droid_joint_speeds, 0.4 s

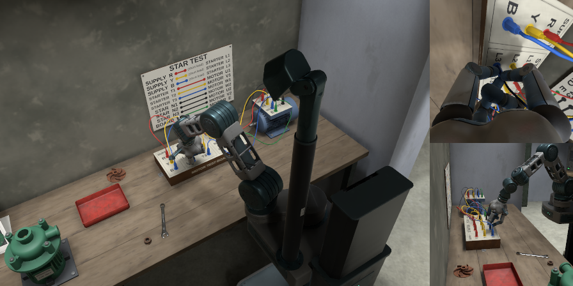R joints -68 50 32 104 21 25 38, 598 190 865, 36 -22 -91, 77 -48 42, 0, tips 0 -20 157, 11 0 151, 0 -24 98, -5 0 149. Torso joints 565. Base. Camera -532 624 2006, 67 -32 -67, -49 -87 -7

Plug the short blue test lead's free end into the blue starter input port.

[0.01, -0.01, 0.08, 0.00, -0.01, -0.07, 0.03, 1.00, 0.000, 0.000, 0.000, 0.000, 0.000, 0.000, 0.000, 0.000, 0.000, 0.000, 0.000, 0.000, -0.001, 0.000, 0.000, 0.000]
